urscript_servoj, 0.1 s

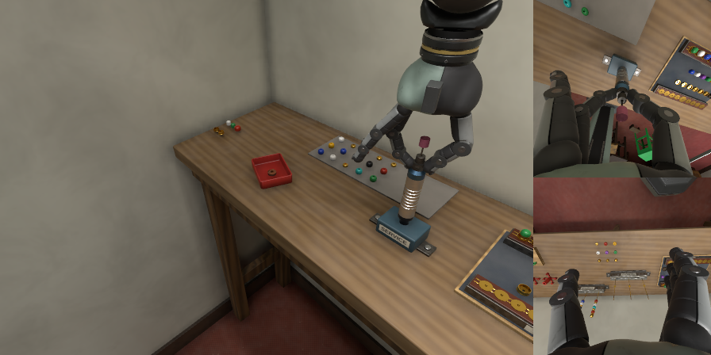R joints -25 128 15 103 -67 29 33, 477 -467 256, 0 0 -100, 0 100 0, 126, tips 0 -75 145, 23 74 147, 0 74 147, -23 74 147. L joints 110 0 -129 68 -60 33 -96, 628 31 155, 0 0 -100, 25 -97 0, 10, tips 0 15 144, 23 -84 143, 0 -13 146, -23 -82 144. Torso joints 789. Base. Camera 220 -122 442, 50 61 -61, 74 -67 -7
servoj([-0.4338, 2.2299, 0.2633, 1.8038, -1.1660, 0.5116, 0.5745]) # right
rq_move(0) # right
set_thumb([0.000, -0.075, 0.145]) # right
set_index([0.023, 0.074, 0.147]) # right
set_middle([0.000, 0.074, 0.147]) # right
set_ring([-0.023, 0.074, 0.147]) # right
servoj([1.9253, -0.0011, -2.2527, 1.1836, -1.0479, 0.5747, -1.6694]) # left
rq_move(235) # left
set_thumb([0.000, 0.015, 0.144]) # left
set_index([0.023, -0.084, 0.143]) # left
set_middle([0.000, -0.013, 0.146]) # left
set_ring([-0.023, -0.082, 0.144]) # left
set_torso([0.789])
set_base([0.000, 0.000, 0.0000])

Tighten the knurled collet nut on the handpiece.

servoj([1.9340, -0.0068, -2.2662, 1.1866, -1.0357, 0.5872, -1.9043]) # left
rq_move(254) # left
set_thumb([0.000, -0.004, 0.135]) # left
set_index([0.023, -0.088, 0.140]) # left
set_middle([0.000, 0.014, 0.131]) # left
set_base([0.000, 0.000, -0.0004])
